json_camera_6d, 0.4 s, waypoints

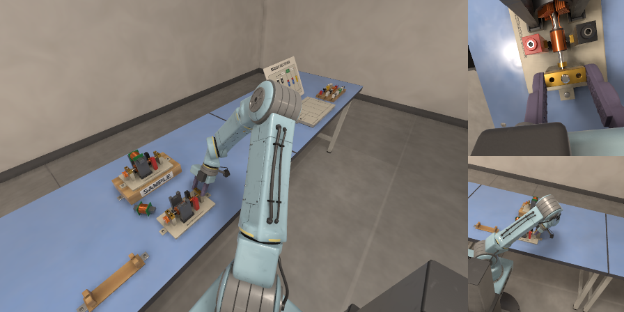R -125 143 799, -32 91 27, -75 -42 51, 39. Base. Camera 1457, 0 -76 -65
{"arm": {"position": [-0.125, 0.143, 0.799], "rotation": [-0.574, 0.036, -0.818, -0.752, -0.418, 0.509], "gripper": 0.039}, "base": [0.000, 0.000, 0.000]}

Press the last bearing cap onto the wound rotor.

{"arm": {"position": [-0.125, 0.132, 0.790], "rotation": [-0.570, 0.040, -0.821, -0.752, -0.429, 0.501], "gripper": 0.030}, "base": [0.000, 0.000, 0.000]}
